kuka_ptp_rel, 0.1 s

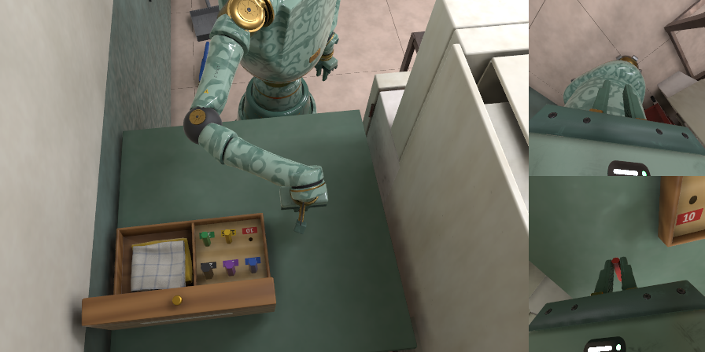R joints 64 70 -53 84 131 -123 -80, 445 -476 949, -13 14 -98, -73 -69 0, 14. L joints -20 36 -52 86 10 -49 -24, 38 256 515, -1 1 -100, 99 -16 -1, 24. Torso joints 322. Base. Camera 738 -955 2086, -32 38 -87, 78 62 -2

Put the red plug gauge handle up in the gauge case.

R: PTP_REL {A1 1.32, A2 1.76, A3 0.58, A4 3.76, A5 -1.30, A6 -0.39, A7 2.17}
R: GRIP(0.4)
